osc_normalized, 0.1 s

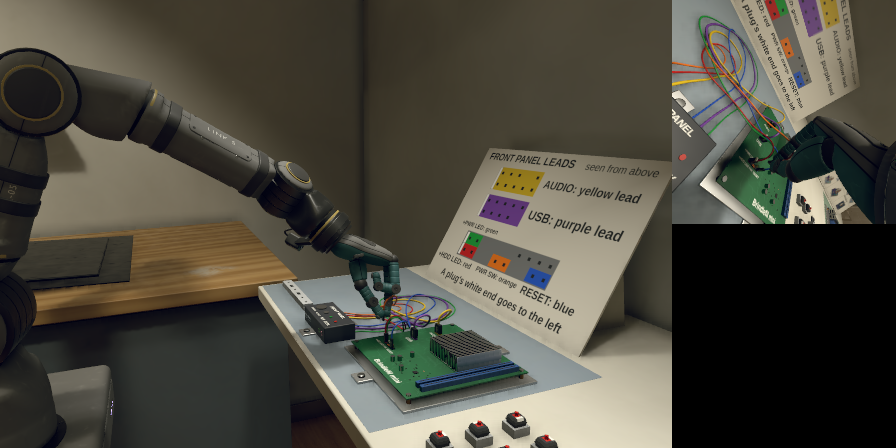R 549 -35 845, 6 -38 -92, 99 -11 11, 0, tips 13 33 104, 14 44 105, 6 38 53. Base. Camera 256 -660 1108, 33 92 -20, 94 -34 -2

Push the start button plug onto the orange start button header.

[0.002, -0.009, -0.026, 0.000, 0.000, 0.000, 1.00, 0.000, 0.000, 0.000, 0.000, 0.000, 0.000, 0.000, 0.000, 0.000, 0.000, 0.000, 0.000]
